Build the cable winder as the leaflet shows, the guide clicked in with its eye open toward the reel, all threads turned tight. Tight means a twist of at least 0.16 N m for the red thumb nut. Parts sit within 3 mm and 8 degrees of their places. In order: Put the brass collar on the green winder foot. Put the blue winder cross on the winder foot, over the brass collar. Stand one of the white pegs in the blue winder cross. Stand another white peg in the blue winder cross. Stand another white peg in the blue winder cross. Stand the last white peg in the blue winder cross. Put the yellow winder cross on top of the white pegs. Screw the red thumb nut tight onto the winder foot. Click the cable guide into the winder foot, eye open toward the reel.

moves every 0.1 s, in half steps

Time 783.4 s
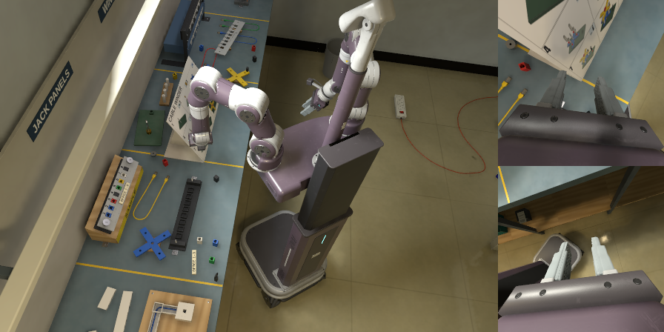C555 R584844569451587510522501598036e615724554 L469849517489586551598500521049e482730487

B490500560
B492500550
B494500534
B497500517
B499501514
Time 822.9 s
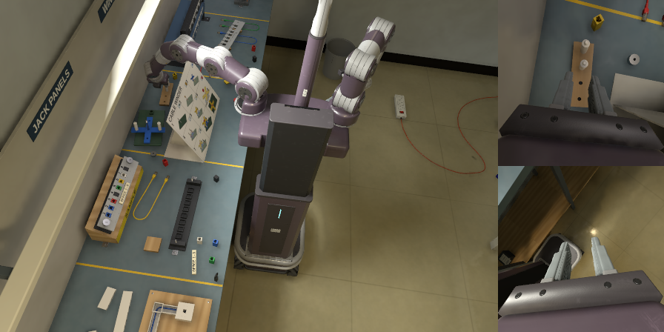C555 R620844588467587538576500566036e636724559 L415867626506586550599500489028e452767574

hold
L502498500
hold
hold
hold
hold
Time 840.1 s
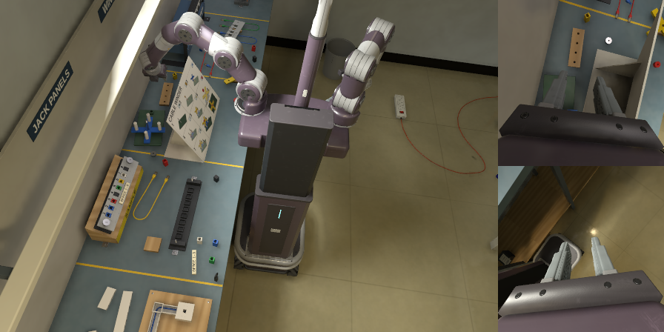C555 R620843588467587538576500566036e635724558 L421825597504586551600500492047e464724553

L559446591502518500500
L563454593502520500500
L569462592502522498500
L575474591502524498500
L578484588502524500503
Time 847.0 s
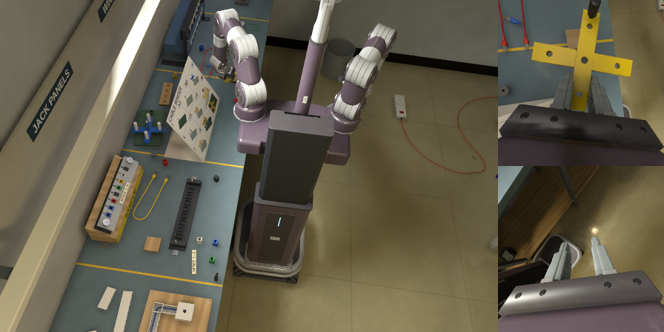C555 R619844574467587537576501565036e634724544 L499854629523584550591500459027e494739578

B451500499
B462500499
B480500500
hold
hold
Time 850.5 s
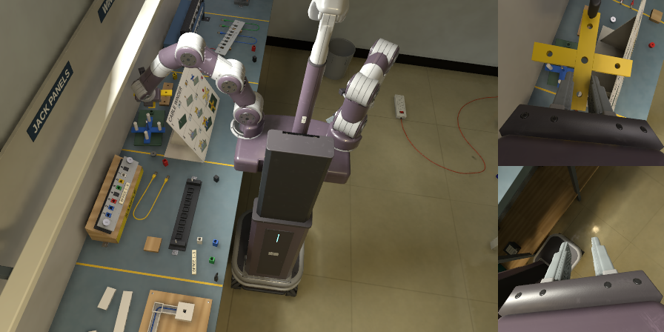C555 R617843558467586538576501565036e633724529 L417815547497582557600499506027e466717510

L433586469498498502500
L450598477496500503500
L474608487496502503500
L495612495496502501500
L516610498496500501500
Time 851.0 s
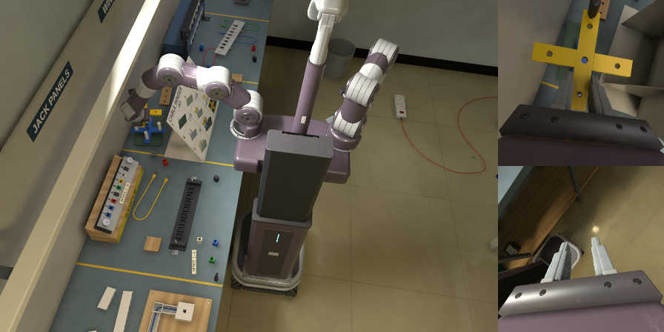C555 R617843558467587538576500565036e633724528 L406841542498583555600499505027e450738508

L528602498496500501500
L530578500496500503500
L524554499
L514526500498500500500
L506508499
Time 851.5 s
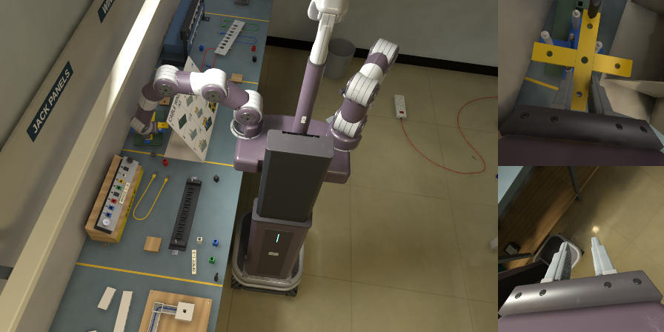C555 R617843558467587538576500565036e633724528 L412859542498585553600500505027e446749509

hold
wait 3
L502496502
hold
hold
hold
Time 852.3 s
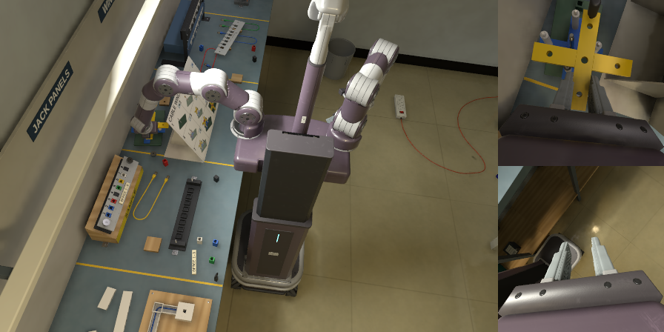C555 R617843558467587538576500565036e633724529 L412859542498585553600500505027e446749509

L492500515
L480502531
L473504542
L474504544502500502500
L477506537
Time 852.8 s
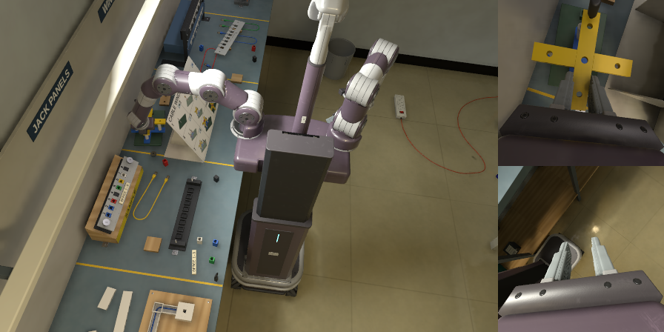C555 R617843558467587538576500565036e632724528 L407860550498585553600499505027e445753514

L483512526
L492516513
L498520502
L502512498
hold
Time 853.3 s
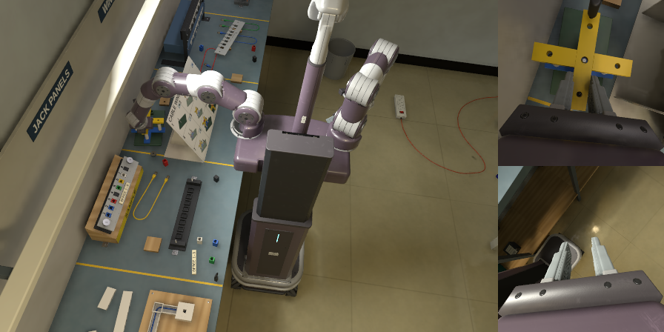C555 R617843558467587538576500565036e633724528 L404865554498585553600500505027e443758516

hold
hold
L502504500
L502510500
L502514500
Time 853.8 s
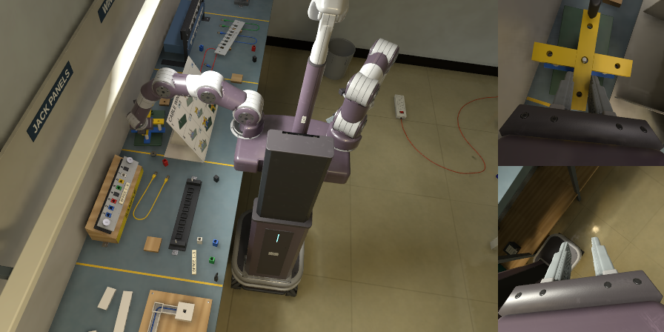C555 R617843558467587538576500565036e633724529 L404866554498585553600500505027e443759516

L502512498
hold
hold
L502498500
hold
L502498500500500500514
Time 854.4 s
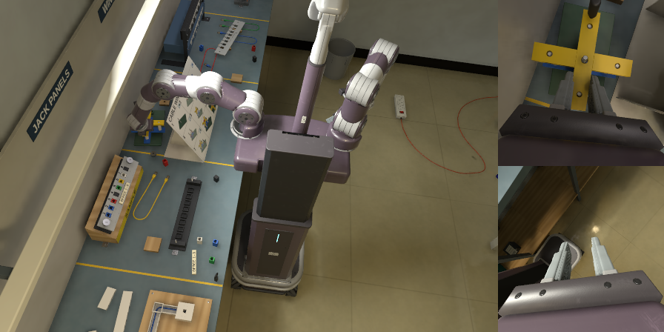C555 R617843558467587538576500565036e633724528 L404868554497585553600500505027e443761516

hold
hold
hold
L502494498
L502474486
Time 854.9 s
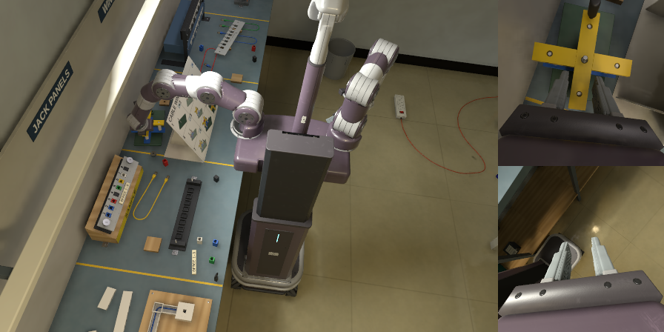C555 R617843558467587538576500565036e633724529 L404868553497585553600500505041e443760516

L505450475500500500493
L508428487498502500500
L515418508496504501489
L521412535492504499500
L528410555490506499500
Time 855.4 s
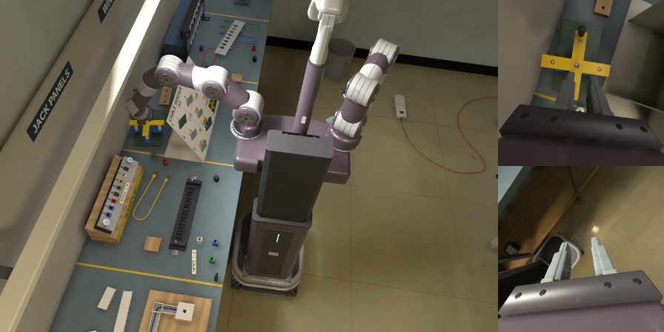C555 R617843558467587538576500565036e633724529 L407848555498587550600501503023e448744517

L531410564490508499500
L535408566490508499500
L543410565490508499500
L549412562492508499500
L557418561490508499500
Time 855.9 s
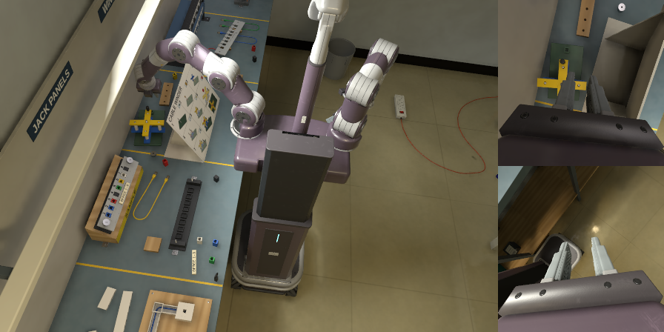C555 R617843558467587538576500565036e632724528 L417826571501591542600501496023e461726527

L565424560490508497510
L575434560490510499500
L585446559488510500511
L593462558488512500500
L598480555488512500500
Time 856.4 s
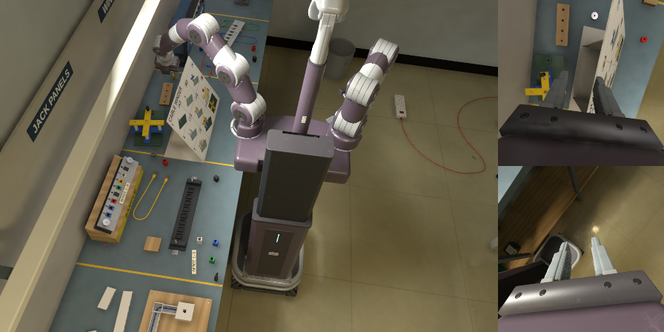C555 R617844558467587538576500565036e632724528 L438813586504595532599500487044e477714535

L604498552488512500500
L604516550488514502500
L601532547488514502500
L597546543490514501500
L591556542490514501500
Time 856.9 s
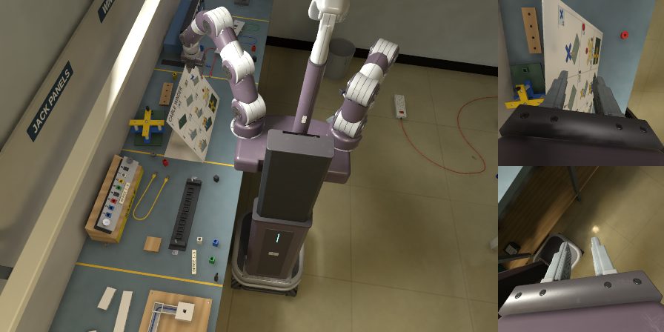C555 R617844558467587538576500565036e632724528 L463820598505598520597500476044e488714545

L586564541490512501500
L582572537490512501500
L578576536492512501500
L574580536492512501500
L570584537494510503500
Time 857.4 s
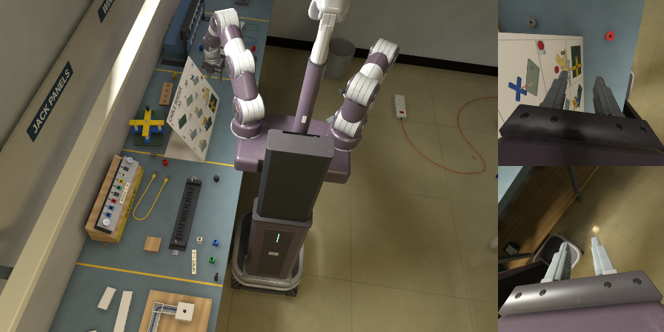C555 R617844558467587538576500565036e632724528 L483839609504599511594500466044e495725561

L565586535494510503500
L563588534492510503500
L563588536492510503500
L563588536494510503500
L561584534494510503500
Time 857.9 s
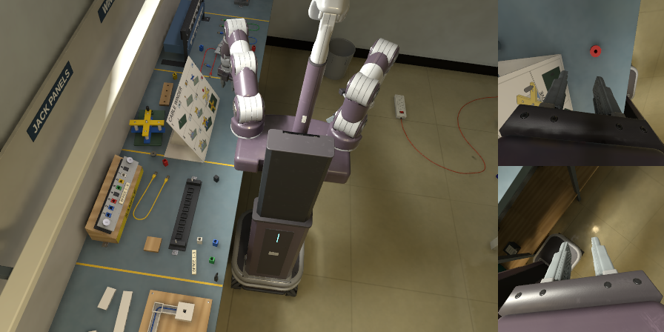C555 R618844558467587538576500565036e632724528 L499862618502600503591500458044e504745577

L557578533494508503500
L546562526496506503500
L530542516498504500500
L517522508500504500500
hold
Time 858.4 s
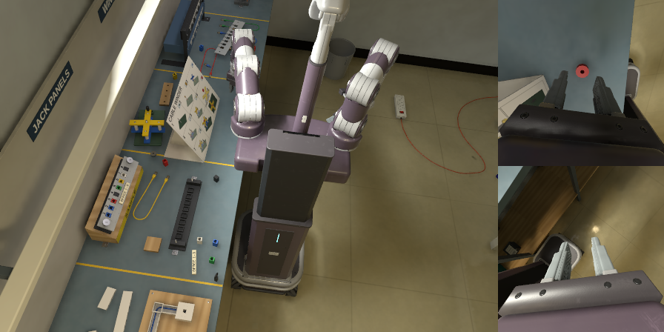C555 R618844558467587538576501565036e632724528 L508874623500600499589500454044e511760583

hold
hold
hold
L500500498
L497500496
hold
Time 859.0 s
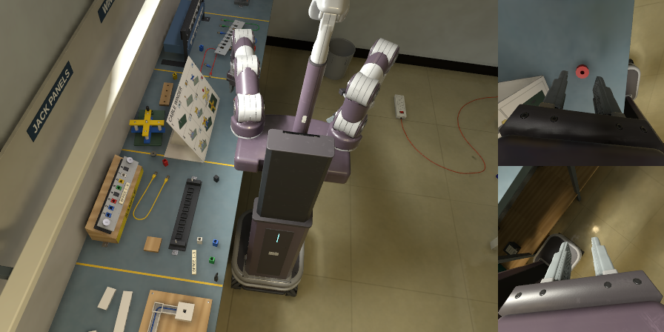C555 R618844558467587538576501565036e633724528 L508874623500600500588500453044e511760583

hold
hold
L501518496
L503540492500498500500
L503548492
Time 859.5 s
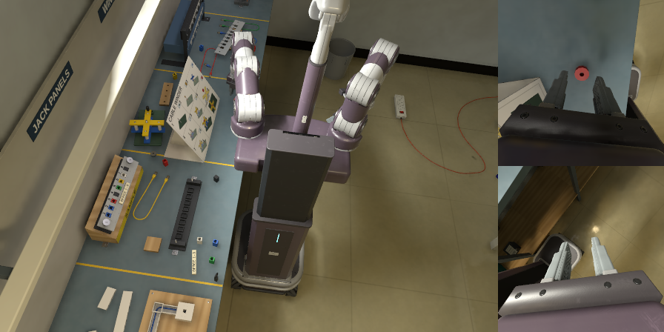C555 R618844558467587538576501565036e633724528 L508880622500600499589500454044e511763583

L501542496
L500536498
L499530496
L500518498
hold
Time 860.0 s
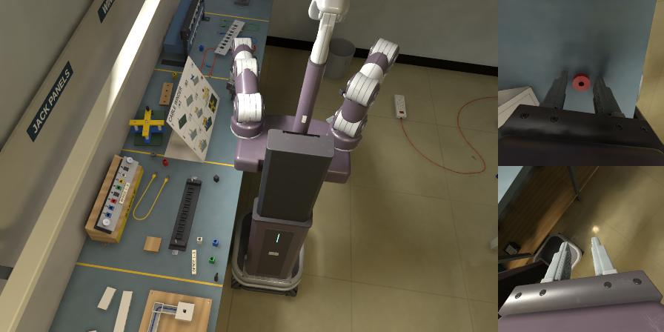C555 R618844558467587538576501565036e633724528 L508888622500600499589500454044e511772584

hold
hold
L500498498502500500460
L500498498502500500460
L500498498500500500460
L500498498500500500490
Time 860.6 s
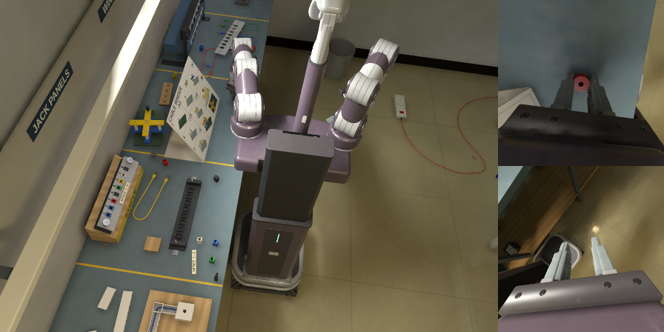C555 R618844558467587538576501565036e633724528 L508888622500600500589500454026e511772584

L500494498500500500490
L500472498500500500490
L495448495
L484430486500496500500
L468424474500492500500
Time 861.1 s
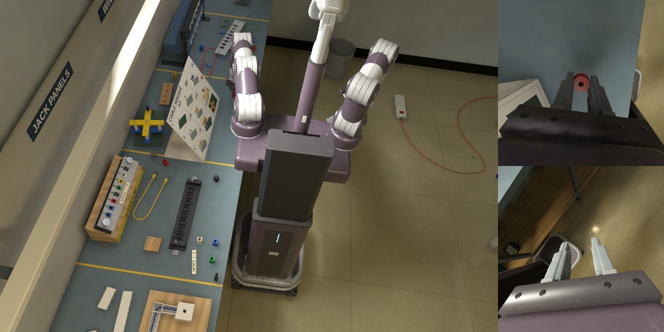C555 R618844558467587538576501565036e633724528 L507879621500600501589500455026e510763583

L453416466500488500500
L446414459498486498500
L444410457498486498500
L442410458500486500500
L444410457500486500500
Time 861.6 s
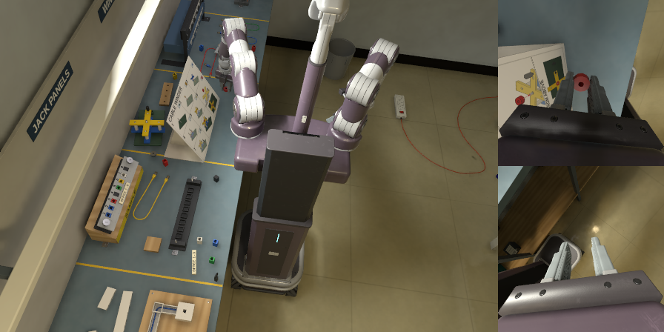C555 R617844558467587538576501565036e633724528 L493857612501600502594500466026e501741574

L444412457500486500500
L441412456500486500500
L437412456500484500500
L433416457500484500500
L430418457500484500500
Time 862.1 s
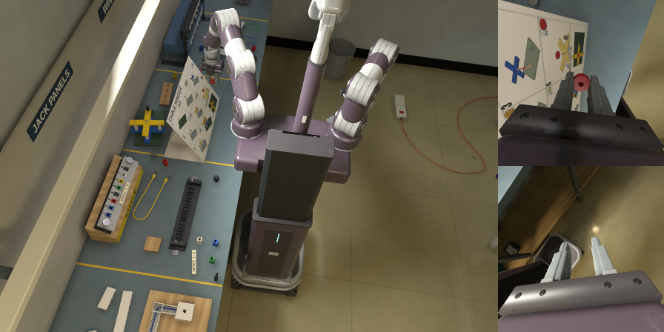C555 R617844558467587538576501565036e633724528 L480837602501600503597500477026e494723559

L428424457502486500500
L424428458502484500500
L417434455504484499500
L413440455504484501500
L407450454504484501500
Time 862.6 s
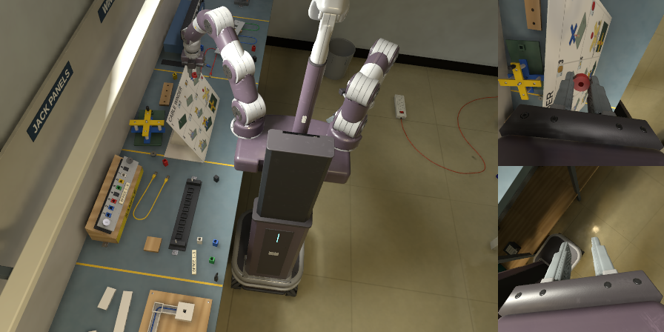C555 R617844558467587538576501565036e633724529 L458817591501600507600499492026e488714545

L403462453502482502500
L400478451502482500500
L400496451502484502500
L400516451502486502500
L404534451500486502500
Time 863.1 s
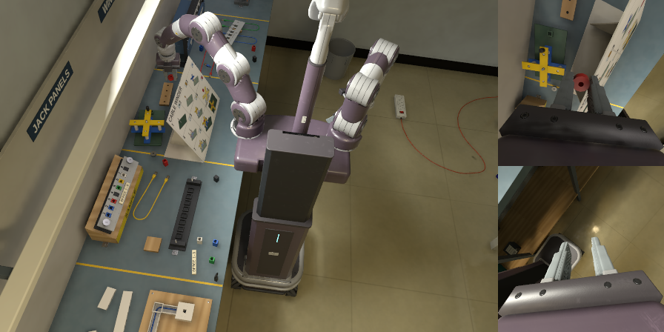C555 R617843558467587538576501565036e633724529 L433814579500599510600499506026e477716538

L413552451498488502500
L423568454496490503500
L435580456496490503500
L444588457494492501500
L454592458494492501500
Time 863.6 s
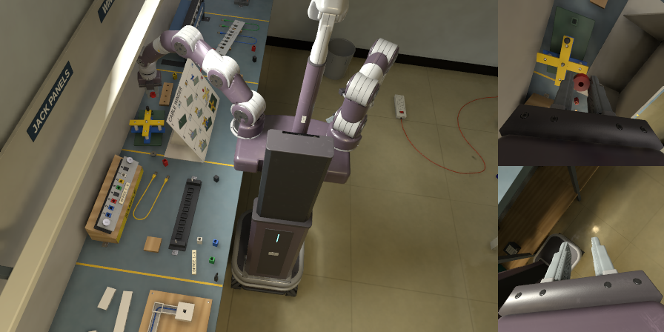C555 R617843558467587538576501565036e633724529 L414832568500600507599499516026e461731537

L460596459492494501500
L464596460492494501500
L471590464492494501500
L480570470494496501500
L487548480496498501500
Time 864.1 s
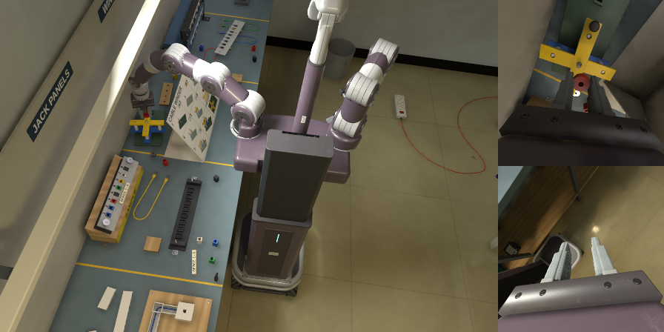C555 R617843558467587538576500565036e633724528 L405855559500600501598499521026e450749537

L494524487
hold
hold
hold
hold
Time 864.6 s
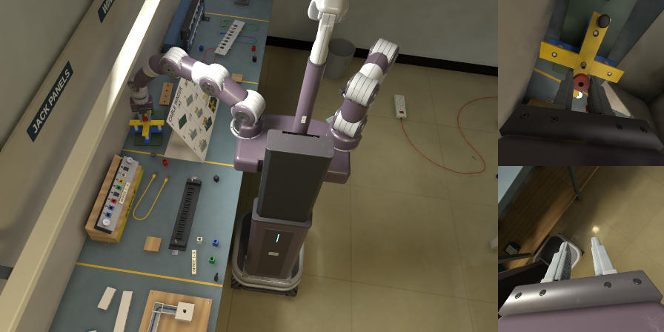C555 R617843558467587538576500565036e633724528 L404858558500600500598500521026e449752537

hold
hold
L504498499
hold
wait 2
L499506510
